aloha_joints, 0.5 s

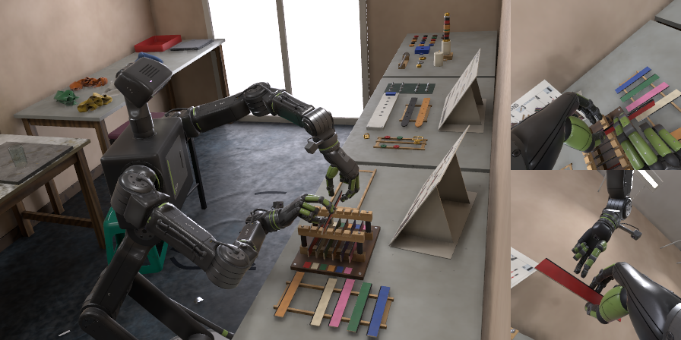R joints 60 25 -97 106 -52 -103 97, 546 -92 228, 93 -23 -27, 26 -7 96, 25, tips 16 27 125, 24 66 125, 7 66 125, -10 41 60, -21 40 55. L joints 107 1 -102 58 96 -72 42, 576 -54 272, -25 6 -97, -93 26 26, 20, tips 15 -29 125, 24 -64 125, 6 -64 125, -10 -41 66, -21 -39 59. Torso joints 420. Base. Camera 600 -1389 1051, -17 88 -45, 98 12 -13
[1.863, 0.019, -1.778, 1.015, 1.674, -1.263, 0.732, 0.21, 0.015, -0.029, 0.125, 0.024, -0.064, 0.125, 0.006, -0.064, 0.125, -0.010, -0.041, 0.066, -0.021, -0.039, 0.059, 1.040, 0.440, -1.700, 1.854, -0.914, -1.805, 1.690, 0.26, 0.016, 0.027, 0.125, 0.024, 0.066, 0.125, 0.007, 0.066, 0.125, -0.010, 0.041, 0.060, -0.021, 0.040, 0.055, 0.420, 0.000, 0.000, 0.000]

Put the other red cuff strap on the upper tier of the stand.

[1.863, 0.019, -1.778, 1.014, 1.674, -1.264, 0.732, 0.20, 0.015, -0.029, 0.124, 0.024, -0.064, 0.125, 0.006, -0.065, 0.125, -0.010, -0.041, 0.066, -0.021, -0.039, 0.059, 1.035, 0.437, -1.694, 1.847, -0.928, -1.798, 1.688, 0.10, 0.016, 0.033, 0.124, 0.024, 0.062, 0.125, 0.006, 0.065, 0.125, -0.010, 0.041, 0.060, -0.021, 0.040, 0.056, 0.420, 0.000, 0.000, 0.000]
